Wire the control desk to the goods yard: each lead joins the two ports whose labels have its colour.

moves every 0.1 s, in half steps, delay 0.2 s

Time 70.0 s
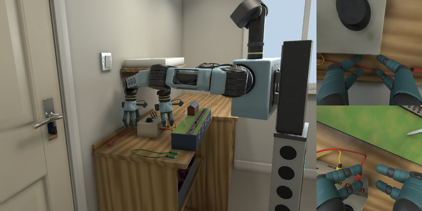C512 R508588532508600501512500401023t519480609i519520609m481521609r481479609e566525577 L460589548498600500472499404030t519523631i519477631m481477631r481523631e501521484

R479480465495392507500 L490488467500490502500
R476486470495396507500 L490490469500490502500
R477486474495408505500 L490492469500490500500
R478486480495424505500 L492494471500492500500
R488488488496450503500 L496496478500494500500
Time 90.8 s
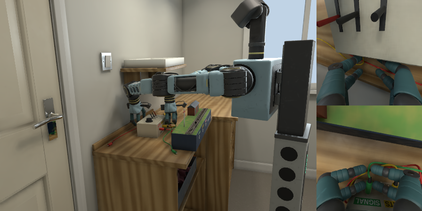C512 R515596565508600499484500401013t519484608i519514608m481516608r481484608e580528597 L468591572512593534470536412030t519523631i519477631m481477631r481523631e504530489

Ri500501500 L474498426460500514500
Rm500499500r500501500 L477498433464500513500
L481498443468500512500
L488498458475500509500
L492498471483500505500
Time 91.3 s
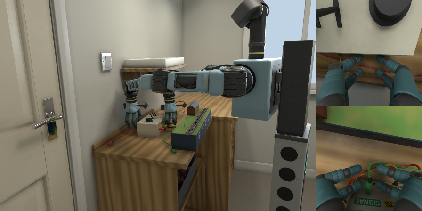C512 R515596565508600499483500401024t519479609i519520609m481520609r481480609e580528597 L463592558503599509468510406030t519523631i519477631m481477631r481523631e504526490

Rt500501500 L497498482
hold
hold
hold
hold
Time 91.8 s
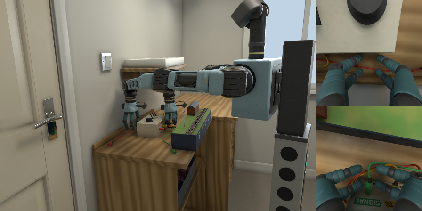C512 R515596565508600499484500401023t519480609i519520609m481520609r481480609e580528597 L461592554500600500468500405030t519523631i519477631m481477631r481523631e504525491

hold
hold
hold
L506498497
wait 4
Re500514498
R504498497e504536499
Re506560497
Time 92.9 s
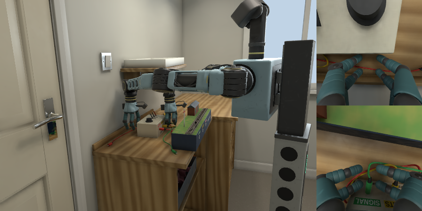C512 R515596565508600499483500401023t519480609i519520609m481520609r481480609e580528597 L461592553500600500468500405030t519523631i519477631m481477631r481523631e504525491

Re507574493
R502500500e503576485
R502500502e503566483
Re501544486
R502500502502500500500
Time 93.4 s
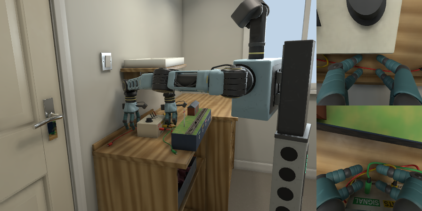C512 R516596565508600498484500401023t519480609i519520609m481520609r481480609e582538596 L461592553500600500468500405030t519523631i519477631m481477631r481523631e504525491

R502500500
hold
hold
R504496499
R509476504500496500500 L500494492500500502500
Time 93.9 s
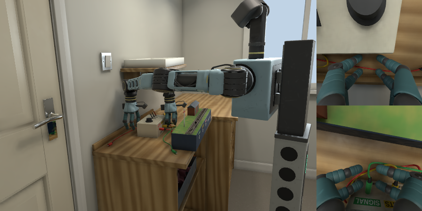C512 R515596565508600499484500401023t519480609i519520609m481520609r481480609e582544595 L461592553500600500468500405030t519523631i519477631m481477631r481523631e504525491

R515456513500488498500 L497490484501498504500
R522460539499470496500 L494482477501498506500
R524478565499450494500 L489476474501496506500
R518496586499426494500 L489470474
R510502598499410496500 L489466476500496502500
